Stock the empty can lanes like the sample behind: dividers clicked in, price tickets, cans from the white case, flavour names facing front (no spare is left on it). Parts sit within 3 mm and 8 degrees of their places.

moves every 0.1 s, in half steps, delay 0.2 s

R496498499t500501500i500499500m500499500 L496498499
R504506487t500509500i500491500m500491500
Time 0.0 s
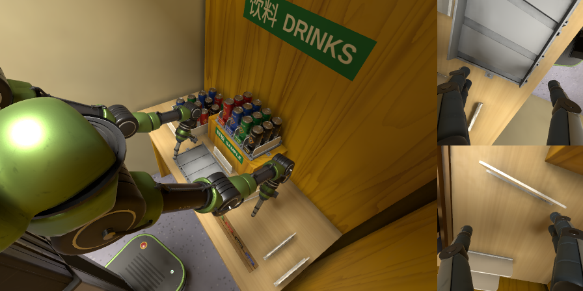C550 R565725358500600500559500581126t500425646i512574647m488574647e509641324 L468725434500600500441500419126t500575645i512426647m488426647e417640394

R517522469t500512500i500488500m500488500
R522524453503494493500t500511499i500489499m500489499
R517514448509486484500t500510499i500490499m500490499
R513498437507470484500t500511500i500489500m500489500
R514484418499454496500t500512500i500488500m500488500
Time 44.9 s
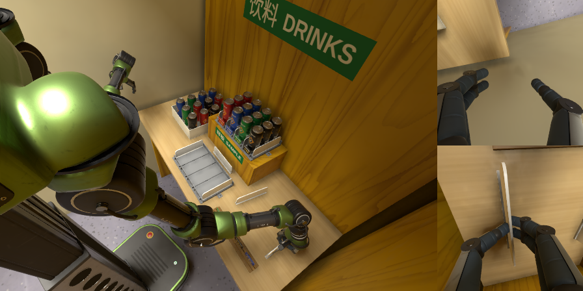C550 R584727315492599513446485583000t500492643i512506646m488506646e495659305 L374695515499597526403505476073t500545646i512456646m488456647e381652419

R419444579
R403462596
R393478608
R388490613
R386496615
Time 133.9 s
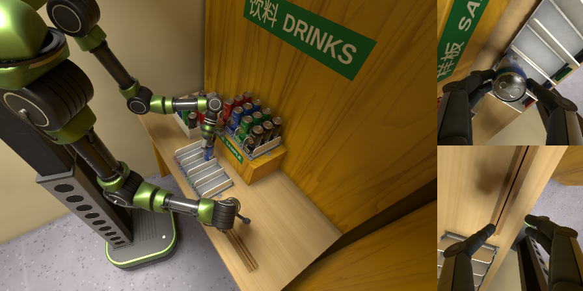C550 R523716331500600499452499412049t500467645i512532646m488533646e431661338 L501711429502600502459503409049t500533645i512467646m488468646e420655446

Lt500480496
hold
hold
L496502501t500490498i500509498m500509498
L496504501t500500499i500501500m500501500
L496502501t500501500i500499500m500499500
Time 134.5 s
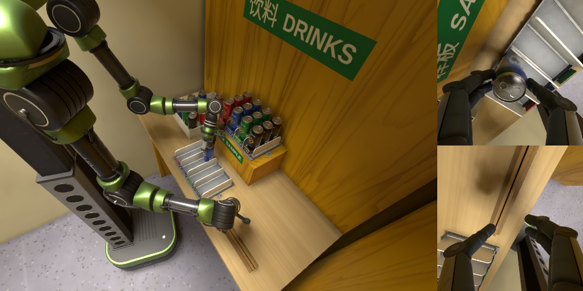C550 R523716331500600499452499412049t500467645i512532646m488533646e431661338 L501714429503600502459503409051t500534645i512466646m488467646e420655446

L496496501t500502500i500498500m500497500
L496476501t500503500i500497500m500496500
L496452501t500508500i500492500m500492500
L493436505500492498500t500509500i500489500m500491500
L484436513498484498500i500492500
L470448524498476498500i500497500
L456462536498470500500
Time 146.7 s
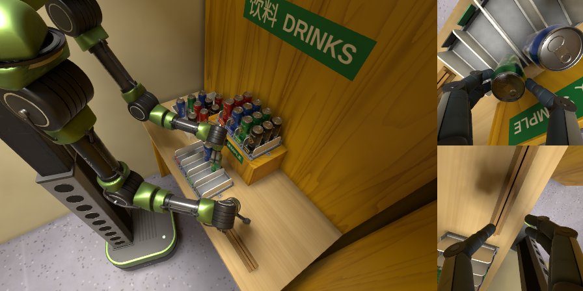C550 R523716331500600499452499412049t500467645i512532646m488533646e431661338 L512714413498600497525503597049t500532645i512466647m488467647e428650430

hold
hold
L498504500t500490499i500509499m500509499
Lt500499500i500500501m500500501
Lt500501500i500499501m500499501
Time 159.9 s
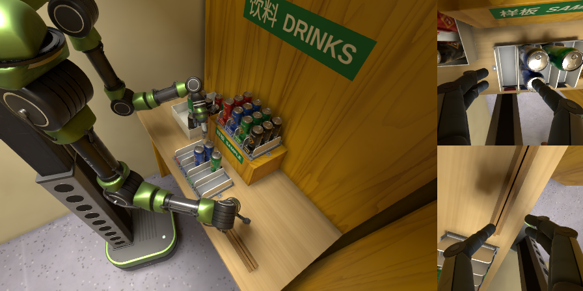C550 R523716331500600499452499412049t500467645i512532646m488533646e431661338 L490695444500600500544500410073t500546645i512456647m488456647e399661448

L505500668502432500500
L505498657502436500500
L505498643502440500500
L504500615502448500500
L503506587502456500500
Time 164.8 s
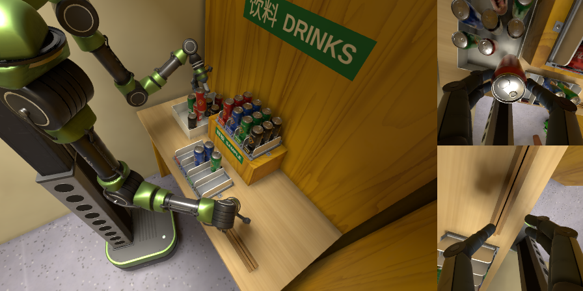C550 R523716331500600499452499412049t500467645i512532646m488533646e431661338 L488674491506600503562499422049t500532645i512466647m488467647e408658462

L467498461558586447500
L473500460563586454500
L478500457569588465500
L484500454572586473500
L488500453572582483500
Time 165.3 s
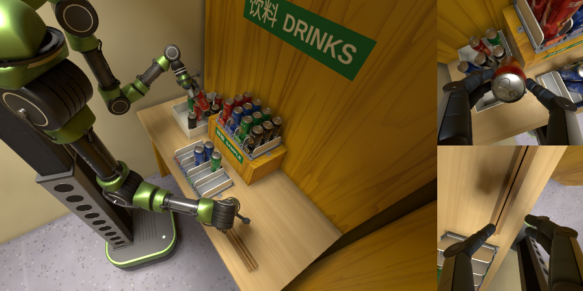C550 R523716331500600499452499412049t500467645i512532646m488533646e431661338 L482673484550584520505521402049t500532645i512466647m488467647e389662449

L490500457574578491500
L495498458577578499500
L497498460580580506500
L501498459581580512500
L505498459582580516500
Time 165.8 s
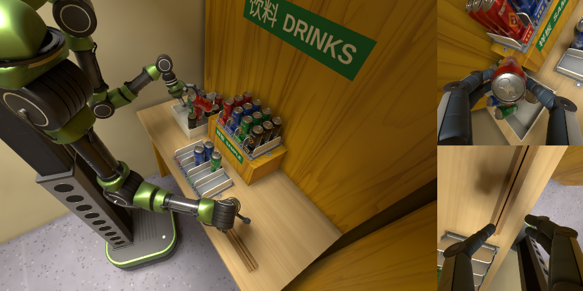C550 R523716331500600499452499412049t500467645i512532646m488533646e431661338 L480673475573565522458568439049t500533645i512467647m488467647e375661442

L506496456583582520500
L508496456581582524500
L510496456578582529500
L512496455573582534500
L515496457568584541500
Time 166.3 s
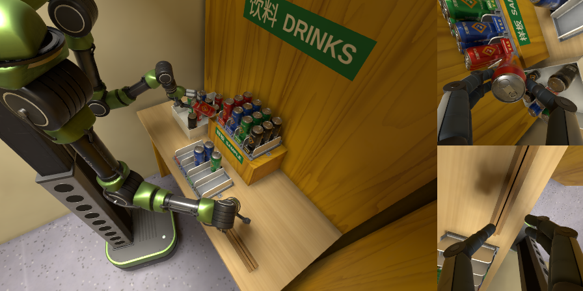C550 R523716331500600499452499412049t500467645i512532646m488533646e431661338 L482673466576563515435574519049t500533645i512467647m488467647e373661446

L515496459561586548500
L516496465554588553500
L515498469547588561500
L514502475538588566500
L512504478531586570500
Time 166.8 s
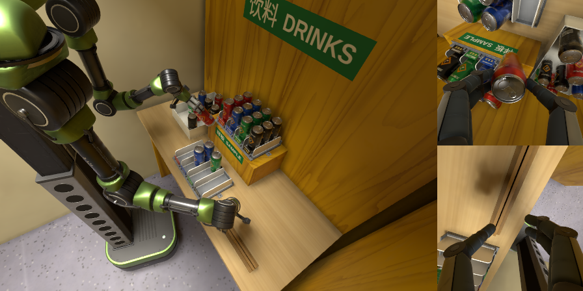C550 R523716331500600499452499412049t500467645i512532646m488533646e431661338 L485673457560580505454529584049t500532645i512467647m488467647e383662447

L511504482520584570500
L509504484513580565500
L506504487508572547500
L504508487505560530500
L503524481502534514500
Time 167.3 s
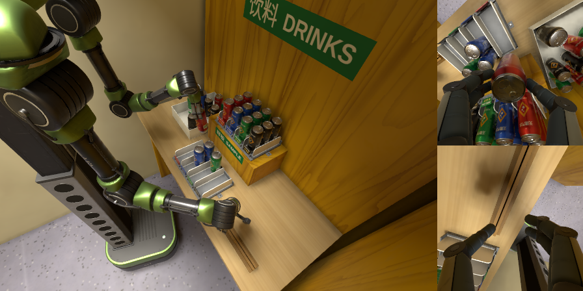C550 R523716331500600499452499412049t500467645i512532646m488533646e431661338 L488675451515599500509499600049t500532645i512467647m488467647e402660445

L507544472499506506500
L509576470498482500500
L508600474498470500500
L503612483500474498500
L501606492500482500500
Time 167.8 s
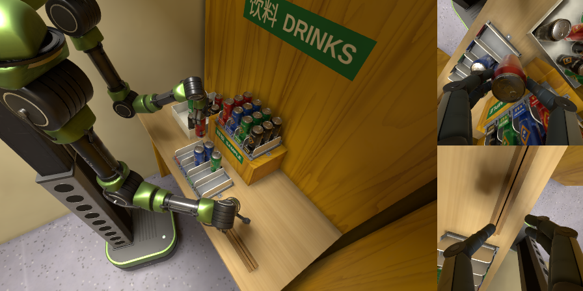C550 R523716331500600499452499412049t500467645i512532646m488533646e431661338 L490682447500600499530501595049t500532645i512467647m488467647e405660444

L498588498
L496566501
L494538501
L496516501500500498500
hold
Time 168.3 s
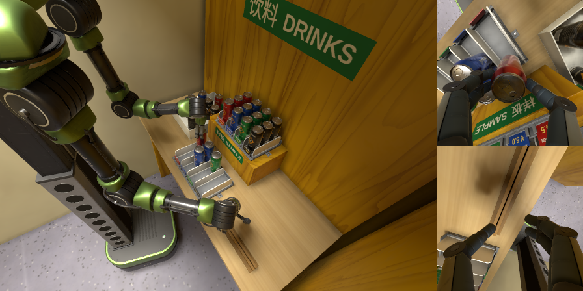C550 R523716331500600499452499412049t500467645i512532646m488533646e431661338 L491704445500600499517501598049t500532645i512467647m488467647e403660444

hold
hold
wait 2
L496496503
hold
hold
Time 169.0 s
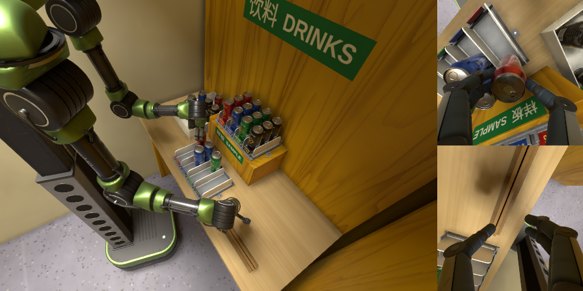C550 R523716331500600499452499412049t500467645i512532646m488533646e431661338 L490706445501600499517501598049t500532645i512467647m488467647e402660444

hold
L501504504498500502500i500518495m500518495
L505512507497500505500
L505524507
L503530504
L498532500
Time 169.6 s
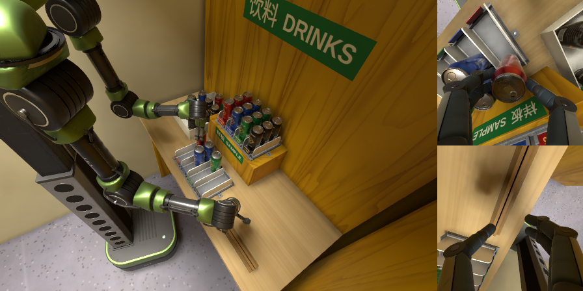C550 R523716331500600499452499412049t500467645i512532646m488533646e431661338 L491707445499600499517501598049t500533645i512467647m488467647e403660444

L496526501
hold
L496506501
hold
hold
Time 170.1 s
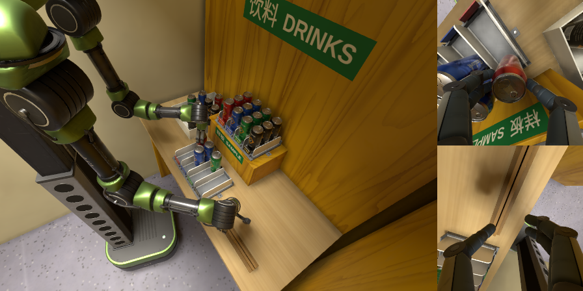C550 R523716331500600499452499412049t500467645i512532646m488533646e431661338 L491714446498600498517502598049t500533645i512467646m488467646e404660444

L498502500t500485496i500513497m500513497
Lt500495499i500504499m500504499
Lt500501500i500499500m500499500
L498496502t500502500i500498500m500498500
L498478502t500503500i500498500m500498500
L498458502t500504500i500497500m500497500
L495440505500506500500t500510500i500490500m500491500
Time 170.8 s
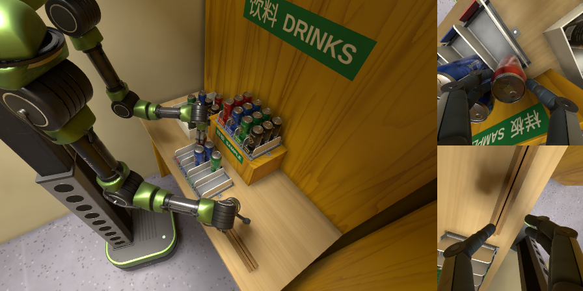C550 R523716331500600499452499412049t500467645i512532646m488533646e431661338 L491713445499600498517502598053t500535645i512464646m488465646e404660444

L492436512500512500500t500509501i500490500
L485444529500520500500i500494500
L478458549500526498500i500499500
L468472571500540498500
L461484588502552498500
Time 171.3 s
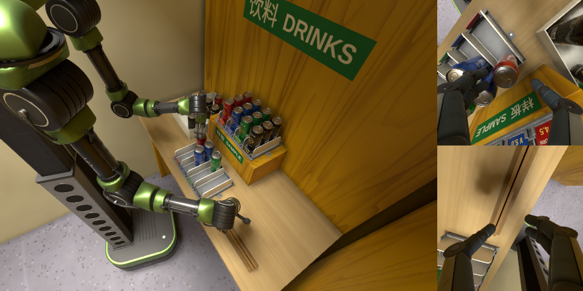C550 R523716331500600499452499412049t500467645i512532646m488533646e431661338 L490702448498600498525502597072t500545646i512455647m488456646e403660444

L452492608502564498500
L448496621502568498500
L448498621502562498500
L454498610504552497500
L465504591504540497500
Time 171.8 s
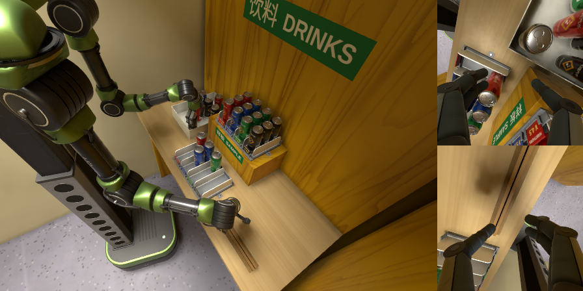C550 R523716331500600499452499412049t500467645i512532646m488533646e431661338 L481699469499600498562502579073t500545646i512455647m488456646e389662447

L476510571504532497500
L486522545502524500500
L492530524502516500500
L495526509500510500500
hold
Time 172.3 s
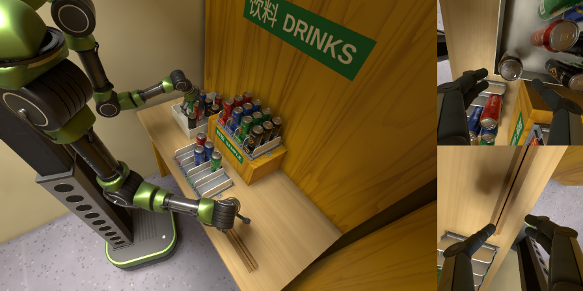C550 R523716331500600499452499412049t500467645i512532646m488533646e431661338 L476702485500600500580501559073t500545646i512455647m488456646e382662446

hold
hold
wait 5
L498518498502500500500t500495500i500505500m500505500
L498536498502498498500
L498552498t500495500i500505500m500505500
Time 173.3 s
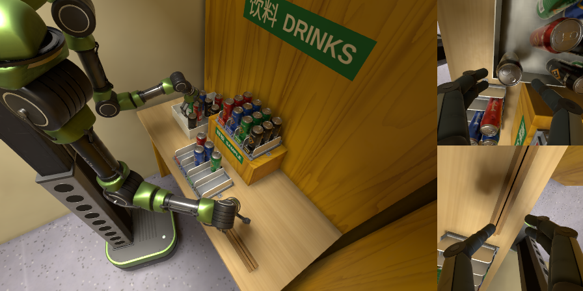C550 R523716331500600499452499412049t500467645i512532646m488533646e431661338 L476704486500600499582501557073t500545646i512455647m488456646e381662445

L498552500t500495500i500505500m500505500
L498542500t500495500i500505500m500505500
L498528500t500495500i500505500m500505500
L498516500t500495500i500505500m500505500
Lt500495500i500505500m500505500
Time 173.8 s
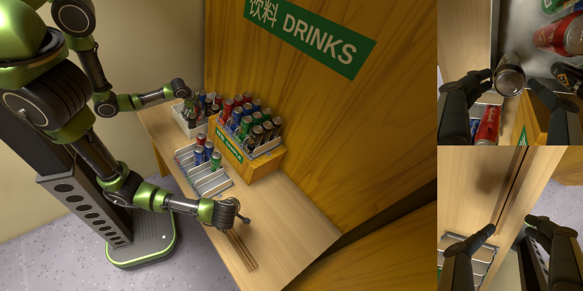C550 R523716331500600499452499412049t500467645i512532646m488533646e431661338 L476714486500600500582500558058t500538646i512463647m488463646e380662445

Lt500499500i500501500m500501500
Lt500492498i500506499m500505499
Lt500484496i500512498m500511498
Lt500478494i500516497m500516497
hold
Lt500479494i500518496m500517496
hold
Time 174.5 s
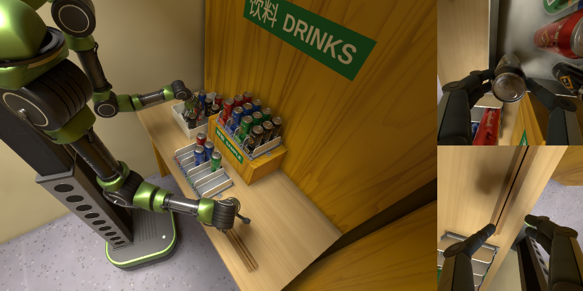C550 R523716331500600499452499412049t500467645i512532646m488533646e431661338 L476716486500600500582500558049t500532645i512466646m488467646e380662445

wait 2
L498474500
L498444500
L500406500
L498378500
L498358498
L498352498
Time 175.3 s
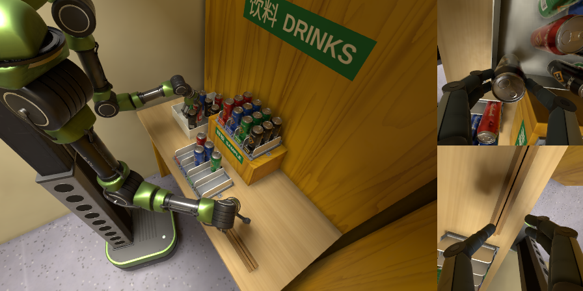C550 R523716331500600499452499412049t500467645i512532646m488533646e431661338 L476706486501600500582499558049t500532645i512466646m488467646e380662445

L500364498
L501384496
L507412483500498502500
L514438465500494502500
L528464438500488500500
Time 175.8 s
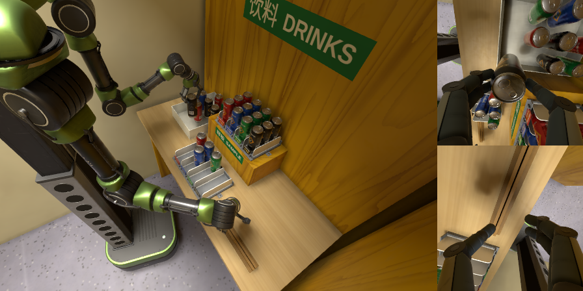C550 R523716331500600499452499412049t500467645i512532646m488533646e431661338 L476678485501600500582499558049t500532645i512466646m488467646e388662448

L540482416500484500500
L554494391500480500500
L563496373500476500500
L569498362498474500500
L570496358498472500500
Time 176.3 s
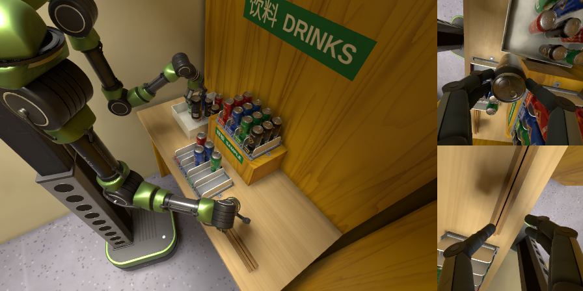C550 R523716331500600499452499412049t500467645i512532646m488533646e431661338 L484673470500600501575499566049t500532645i512466646m488467646e396661449

L570496356498472500500
L568496356500472498500
L568496356500474498500
L568496358500474498500
L570496358498474500500
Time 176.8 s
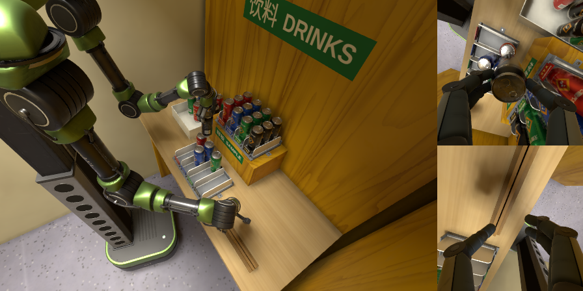C550 R523716331500600499452499412049t500467645i512532646m488533646e431661338 L500673439500600501560499580049t500532645i512466646m488467646e412658442

L569496360498474500500
L564496369498474500500
L557496384498476498500
L545504407498478498500
L532516429500480498500
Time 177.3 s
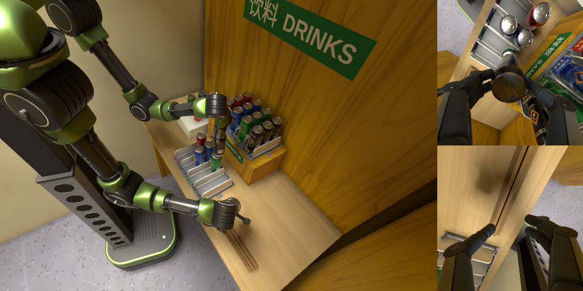C550 R523716331500600499452499412049t500467645i512532646m488533646e431661338 L515673409499600501544500590049t500532645i512466646m488467646e431648428

L519540458500480500500
L508564478500478500500
L503592493498474500500
L498608498498470498500
L498608500498476498500
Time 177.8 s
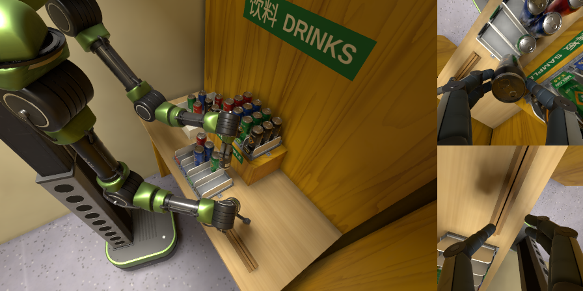C550 R523716331500600499452499412049t500467645i512532646m488533646e430661338 L521681397499600501529500596049t500532645i512466646m488467646e440639419

L496598501500486498500
L496578503
L496560503
L496534503
L496514503
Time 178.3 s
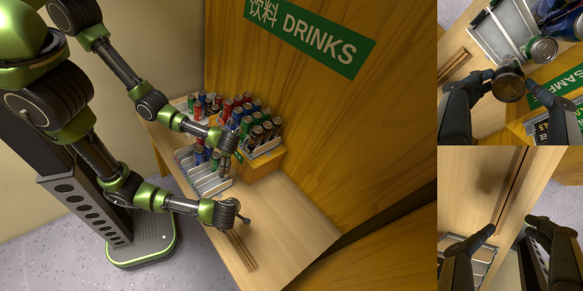C550 R523716331500600499452499412049t500467645i512532646m488533646e430661338 L522703397500600500516500599049t500532645i512466646m488467646e442638418

hold
hold
hold
L498506502
L501514504
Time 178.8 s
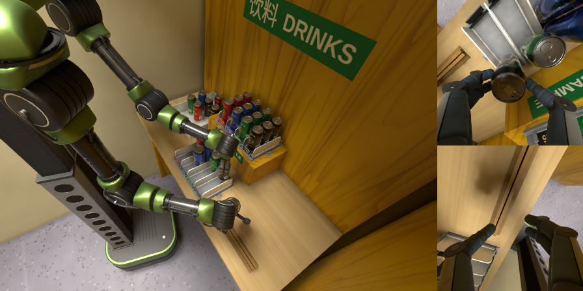C550 R523716331500600499452499412049t500467645i512532646m488533646e430661338 L522706397500600500516500599049t500532645i512466646m488467646e442638418

L501526504
L500530502
L498530502
L498524500
hold
